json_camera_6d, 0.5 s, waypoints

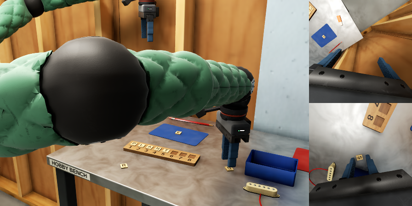R 200 150 823, -1 95 31, -15 -31 94, 32. L -30 -261 1206, 0 95 32, -22 -31 92, 110. Camera 434, 0 -95 -32
{"right": {"position": [0.200, 0.150, 0.823], "rotation": [-0.988, 0.040, -0.149, -0.154, -0.312, 0.937], "gripper": 0.032}, "left": {"position": [-0.030, -0.261, 1.206], "rotation": [-0.975, 0.069, -0.213, -0.224, -0.309, 0.924], "gripper": 0.110}}

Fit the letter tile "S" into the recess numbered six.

{"right": {"position": [0.203, 0.167, 0.825], "rotation": [-0.989, 0.048, -0.143, -0.151, -0.309, 0.939], "gripper": 0.032}, "left": {"position": [-0.030, -0.262, 1.207], "rotation": [-0.975, 0.070, -0.212, -0.224, -0.310, 0.924], "gripper": 0.110}}
